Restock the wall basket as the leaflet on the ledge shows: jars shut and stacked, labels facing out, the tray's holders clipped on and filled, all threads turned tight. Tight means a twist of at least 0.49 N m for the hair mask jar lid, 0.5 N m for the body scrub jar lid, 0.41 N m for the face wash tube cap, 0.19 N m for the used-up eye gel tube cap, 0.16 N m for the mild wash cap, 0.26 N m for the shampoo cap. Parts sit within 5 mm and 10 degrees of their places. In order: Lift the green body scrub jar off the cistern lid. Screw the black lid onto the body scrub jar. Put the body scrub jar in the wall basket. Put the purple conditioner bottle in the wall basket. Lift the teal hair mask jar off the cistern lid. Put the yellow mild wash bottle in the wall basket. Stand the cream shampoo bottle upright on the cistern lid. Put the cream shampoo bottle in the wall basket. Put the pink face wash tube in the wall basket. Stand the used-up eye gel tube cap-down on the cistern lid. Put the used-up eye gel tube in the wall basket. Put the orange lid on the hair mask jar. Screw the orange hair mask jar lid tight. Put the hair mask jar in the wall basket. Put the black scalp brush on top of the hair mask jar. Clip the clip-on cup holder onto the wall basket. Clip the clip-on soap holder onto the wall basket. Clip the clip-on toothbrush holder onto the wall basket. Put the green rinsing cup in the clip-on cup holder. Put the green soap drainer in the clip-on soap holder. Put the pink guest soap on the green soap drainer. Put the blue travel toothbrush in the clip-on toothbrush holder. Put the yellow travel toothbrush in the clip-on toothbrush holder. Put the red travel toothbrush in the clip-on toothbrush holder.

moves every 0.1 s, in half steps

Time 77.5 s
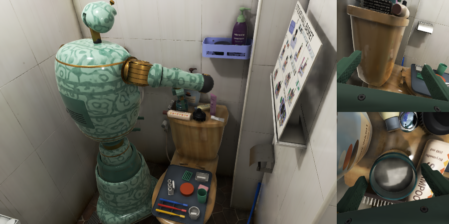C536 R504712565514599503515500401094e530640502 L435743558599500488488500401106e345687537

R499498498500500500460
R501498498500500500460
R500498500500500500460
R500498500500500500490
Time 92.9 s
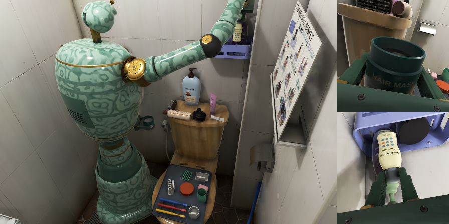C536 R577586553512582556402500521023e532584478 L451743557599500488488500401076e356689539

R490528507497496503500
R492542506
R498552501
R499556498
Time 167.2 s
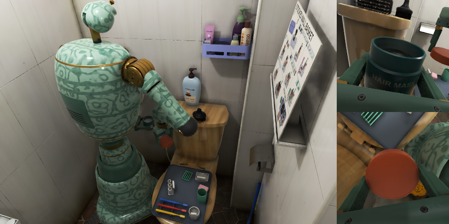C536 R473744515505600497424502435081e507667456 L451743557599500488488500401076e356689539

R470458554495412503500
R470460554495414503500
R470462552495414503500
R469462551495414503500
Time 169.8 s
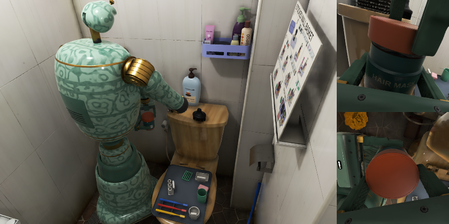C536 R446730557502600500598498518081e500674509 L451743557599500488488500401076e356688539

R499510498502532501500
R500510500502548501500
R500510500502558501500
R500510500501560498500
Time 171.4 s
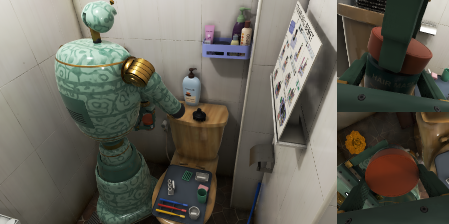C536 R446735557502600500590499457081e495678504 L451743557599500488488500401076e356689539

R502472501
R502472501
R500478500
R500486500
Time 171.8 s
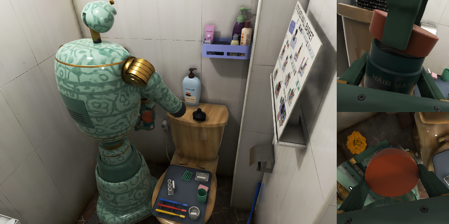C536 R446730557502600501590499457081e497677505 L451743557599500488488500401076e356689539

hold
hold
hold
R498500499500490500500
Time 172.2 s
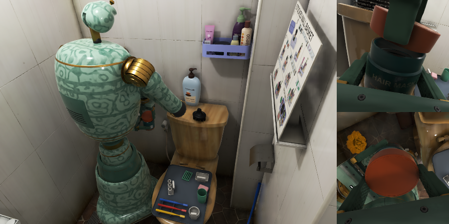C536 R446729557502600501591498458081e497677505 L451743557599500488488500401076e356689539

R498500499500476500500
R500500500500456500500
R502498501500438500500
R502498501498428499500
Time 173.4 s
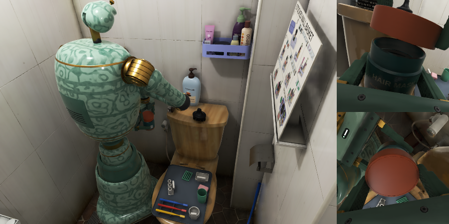C536 R447729557502600502572497570081e503671511 L451743557599500488488500401076e356688539

R500500500
R500500500500500500500
hold
hold
R500502500495500496500
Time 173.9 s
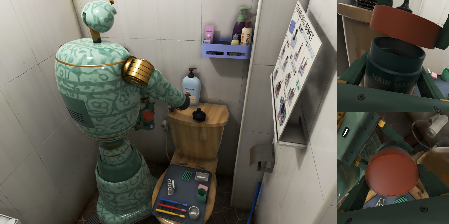C536 R447729557502600501571498570081e503671511 L451743557599500488488500401076e356688539

R502504501490500491500
R501504502489500488500
R499502502490500491500
R500504500493500494500
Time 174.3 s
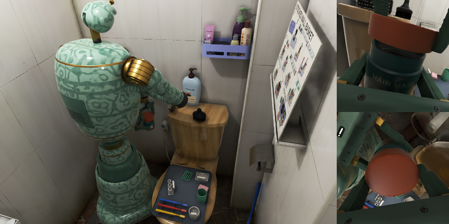C536 R447730558509599494571498570081e500670516 L451743557599500488488500401076e356688539

R501506498497502497500
R501508498500516500500
R498510499499532502500e493510488
R498510499499548502500
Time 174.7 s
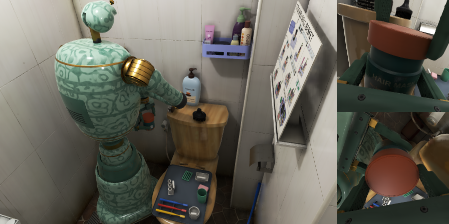C536 R447732557508599491582499558081e499671516 L451743557599500488488500401076e356688539

R498510499500558500500
R498510499500560500500
R498512499500554500500
R500516500502536501500
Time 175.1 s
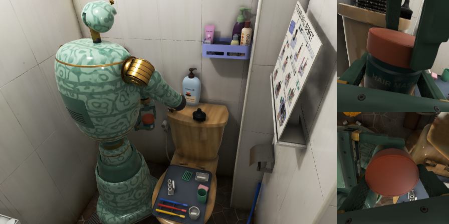C536 R446735557503599488598499520081e497673514 L451743557599500488488500401076e356688539

R500518500502518501500
R501512498500508500500
R502504501
hold
hold
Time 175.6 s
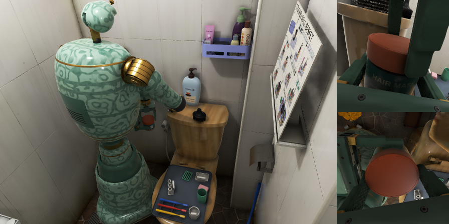C536 R446736557502599488599500514081e497674513 L451743557599500487487500401076e357688539

R500500500500500500500
hold
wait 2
R500500500500500500514
hold
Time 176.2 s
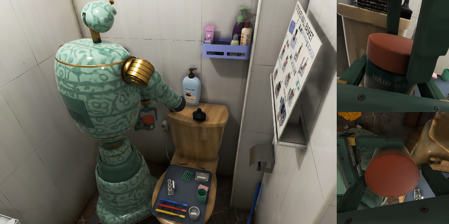C536 R446736557502599488599500514096e497674513 L451743557599500487487500401076e356688539

hold
hold
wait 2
R500500500510500501500
R501502502518500501500
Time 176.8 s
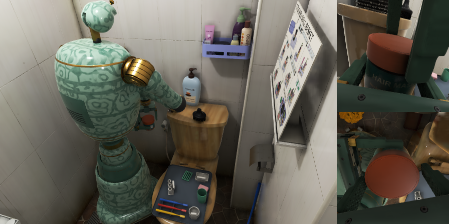C536 R446736557502600491599500514095e497674512 L451743557599500488488500401076e356688539

R499502502520500502500
R498500501516494501500
R499498502508466500500
R500498500502438499500
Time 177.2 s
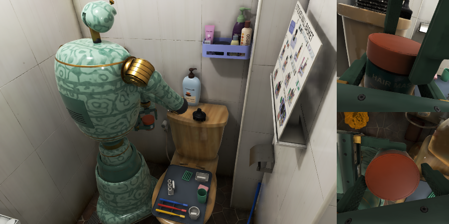C536 R446737558501600502595499530095e499674508 L451743557599500488488500401076e356688539

R500498500501424498500
R500500500499426498500
R500500500498454499500
hold
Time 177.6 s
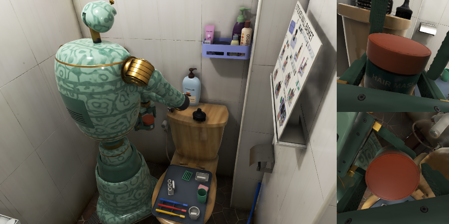C536 R446737558501600502574498567095e502671512 L451743557599500488488500401076e356688539

hold
R500498500500500500460
R500498500500500500460
R500498500500500500460
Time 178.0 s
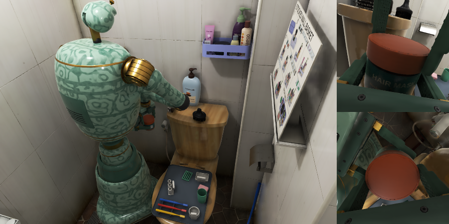C536 R446737558501600502574498567082e502671512 L451743557599500488488500401076e356688539

R500500500500500500490
R500500500502500501490
R500500500502500501490
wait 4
R500500500500524500500
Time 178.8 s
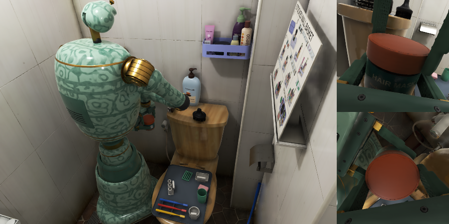C536 R446737558501600502574498567082e502671511 L451743557599500488488500401076e356688539

R500502500500552500500
R498502499501578502500e484520477
R500502500501594502500
R501502498502602501500
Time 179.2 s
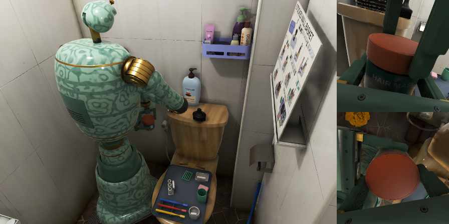C536 R446737558500600502598499521082e499674508 L451743557599501487487500401076e356688539

R500502500504606501500
R500502500504606501500
R500502500504606501500e472524469
R502502501502604501500
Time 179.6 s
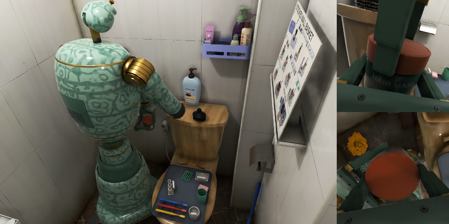C536 R446737558500600502584501446082e494679503 L451743557599500487487501401076e357688539

R502502501502604501500
R502502499504606501500
R502504499504606501500e462524466
R502502499502604501500
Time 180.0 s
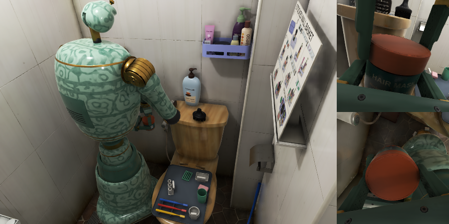C536 R446737558500600502532502405082e487683497 L451743557599500487487502401076e357688539

R502502499502604499500
R502502499502604499500
R502504499502604499500
R502504499502606499500
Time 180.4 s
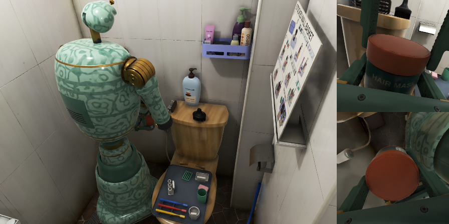C536 R446737558500600501449501414082e477687492 L451743556599500487487502401076e357689539

R502504499502606499500
R501504496502606499500
R501504496502606499500
R501504496502606499500
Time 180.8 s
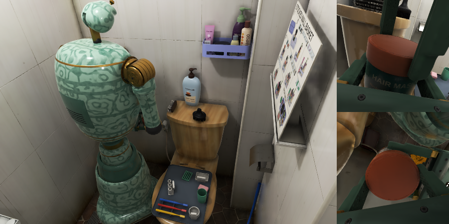C536 R446737558500600502403500475082e462690487 L451743556599500487487501401076e357689539

R501504496502604501500
R501504496502598501500e441496489
R501502496500588500500e466496494
R501502496500570500500e492498498
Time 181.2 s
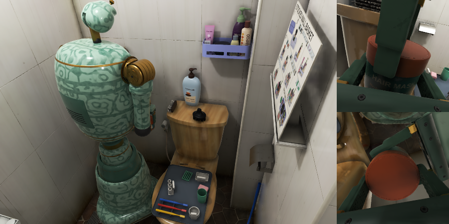C536 R446737558500600503411499545082e450689485 L451743556599500487487501401076e357688539

R501504496500552500500e497500497
R501504498500532500500
hold
hold
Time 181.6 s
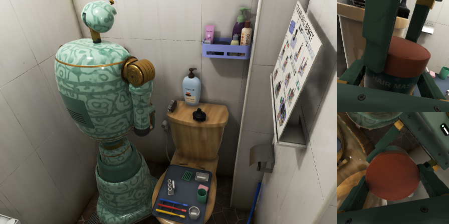C536 R446737558500600503423498564082e450689485 L451743556599500485485500401076e356689540

R501502496
R500500500500500500500
hold
hold
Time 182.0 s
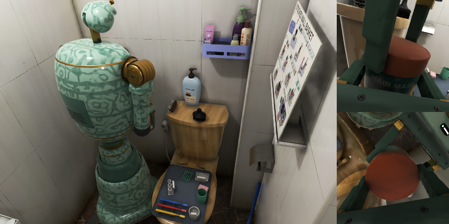C536 R446737559500600503422498563082e450689485 L451743556599500486486500401076e356689539

hold
R500500500500500500500
hold
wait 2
R499500498500502500518
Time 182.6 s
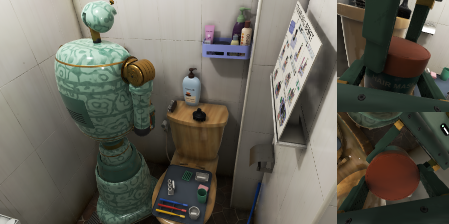C536 R446737559500600503422498563082e450689485 L451743557599500486486500401076e356689539

hold
hold
hold
hold
R500500500501496498500
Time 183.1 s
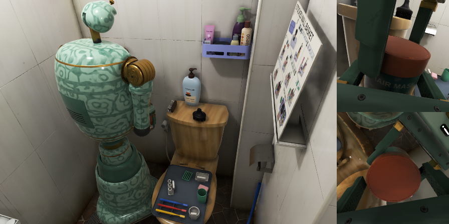C536 R446737558500600503423498563100e450689485 L451743557599500488488500401076e356688539

R501502498499484498500
R499502498497460497500
R498500499495434496500
R498498499495418496500e552502515
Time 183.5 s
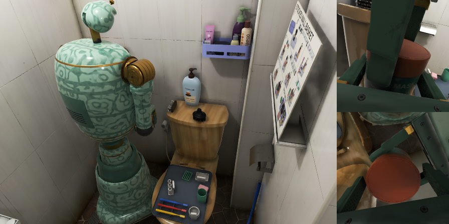C536 R446738558502600501408501539100e454690486 L451743557599500488488500401076e356688539

R498498501494412498500
R496500499494410498500
R496500499492410498500
R499498498492410500500
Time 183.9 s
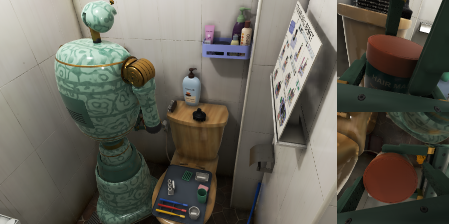C536 R445738558504600499404504473100e465689490 L451743557599500488488500401076e356688539

R499498498491410502500e551492525
R499498498491410502500
R499498498491410502500
R499498498491410502500
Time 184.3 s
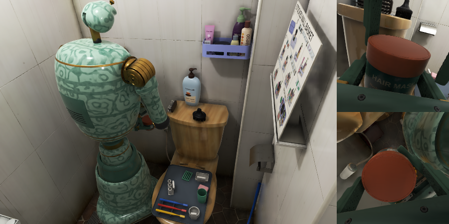C536 R445737558506600496442500419100e475687496 L451743557599500488488500401076e356688539

R499498498491412504500
R500498500489412503500
R501498498489410503500
R501498498488410505500
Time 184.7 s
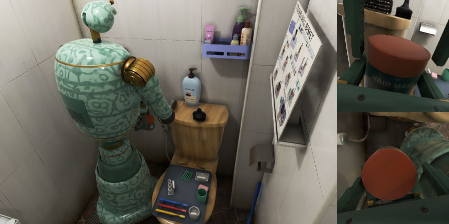C536 R445737557508599493505493400100e482684502 L451743557599500488488500401076e356688539

R501498498488410507500
R501498498488410507500
R501498498488412507500
R502498499488412507500
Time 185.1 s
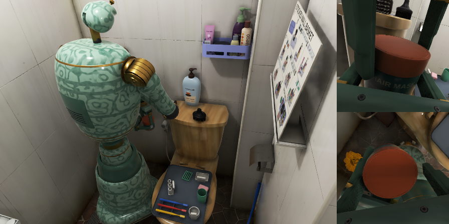C536 R445737557510599490566486426100e487681507 L451743557599500488488500401076e356688539

R502498501488412507500
R502500501487410509500
R500500500487410509500
R500498500487412511500
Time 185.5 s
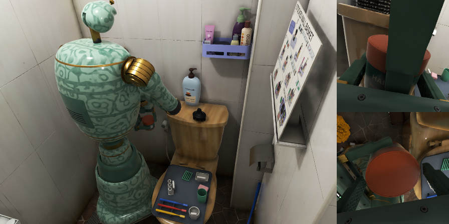C536 R445737557512599488598486485100e491678512 L451743557599500488488500401076e356688539

R499496502485412510500e503490518
R499498502485418510500
R500500500487426509500
R500498500491444508500
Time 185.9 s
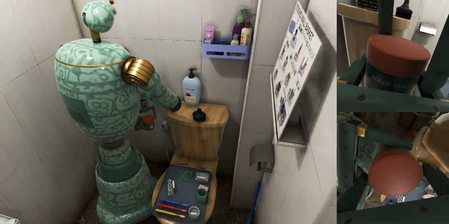C536 R445737557513598485592494539100e491675516 L451743557599500488488500401076e356688539

R500498500494464505460
R498500499495480503460
R498500499498492501460
R497500495499498502490
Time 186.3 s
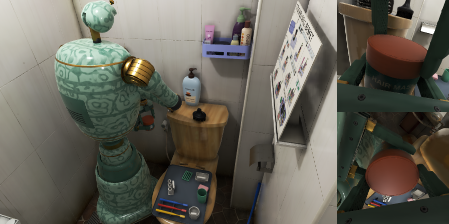C536 R446737557514598485580498560082e492675517 L450743557599500489489499401076e356688538

R497500495499498502490
R497500497498498501490
hold
hold
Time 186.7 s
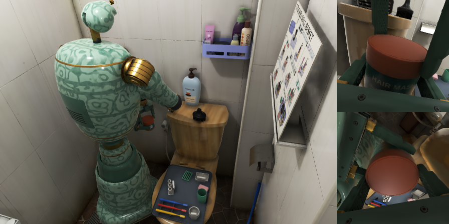C536 R446737557515598485580497560082e492675517 L450743557599500489489499401076e356688538

hold
hold
L502498501500502500530
hold
hold
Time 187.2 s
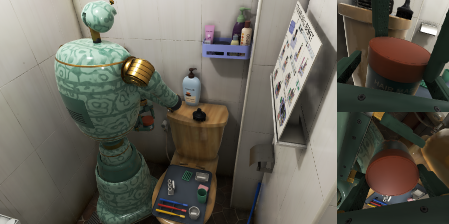C536 R445737557514598484579499561082e492675517 L451743557599500488488499401106e356688538

hold
R500494500
R507478498
R516460496502502501500 L496500499
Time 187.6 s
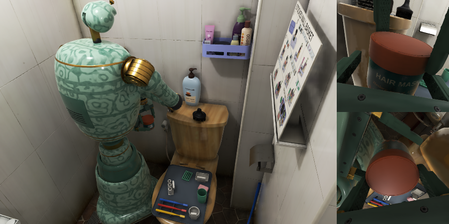C536 R447734557514598485579498561082e493674517 L451743557599500488488499401106e356688539

R524440495502510499500 L483500501
R530422490504524495500 L468500503502502499500
R537410486507544490500 L455500504
R546408484510560486500 L451500505
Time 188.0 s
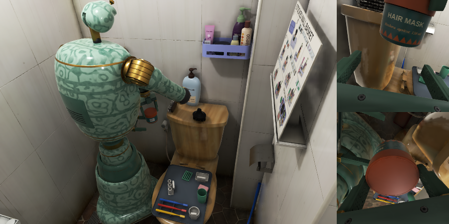C536 R454717554515598486591492540082e503666519 L443743558599500487487501401106e352688538

R553414484511568482500 L457500504
R556422485510570480500e558418521 L468500503
R558430487510570478500 L483500501
R559436490511570476500
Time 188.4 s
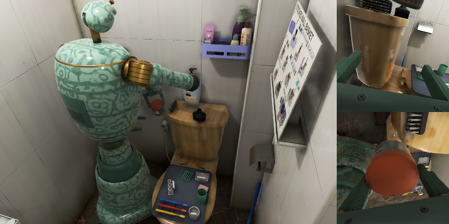C536 R466702551522597486597477490082e516649523 L438743558599500487487500401106e347687538

R561440491511570476500
R561442491513568477500
R563444491514568475500
R563444489515568475500e531422488
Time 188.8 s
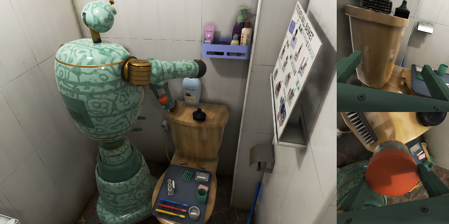C536 R479690549530594482574465443082e524631524 L438743558599500487487500401106e347687538

R565446492517568476500
R565446492519568476500
R565446492521568479500
R563446491523566479500
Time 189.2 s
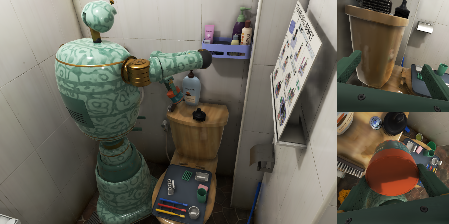C536 R493679547535591480531468411082e530615517 L438743558599500487487500401106e347688538

R563444491524566480500
R563442491528566481500
R562442489530566484500e516454436
R563440489531566486500
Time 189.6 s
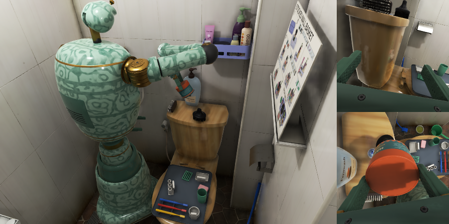C536 R507667545537591481482487403082e534603505 L438743558599500487487500401106e347687538

R562438489532564489500
R558436487534564491500
R556432487535564493500
R553430488536562498500
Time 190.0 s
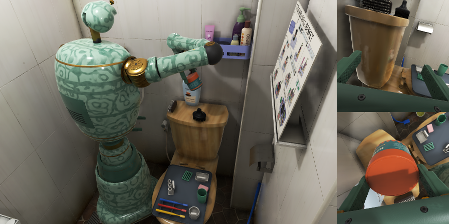C536 R519654543534593488439512422082e536596488 L438743558599500487487500401106e347687538

R551428488537562500500
R550426485537562502500
R548422485536560506500
R546418486535560508500
